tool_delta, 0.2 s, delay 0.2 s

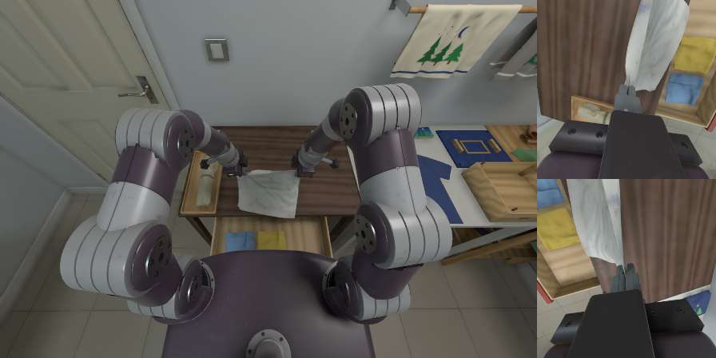R 114 658 448, -10 97 23, 0 -23 97, 5. L -97 659 454, 22 95 24, 0 24 -97, 2. Base. Head 0 57. Camera 1637, 0 84 54, 100 0 0

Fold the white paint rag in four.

R500502500500500500495 L500499500501500500501 B500500500
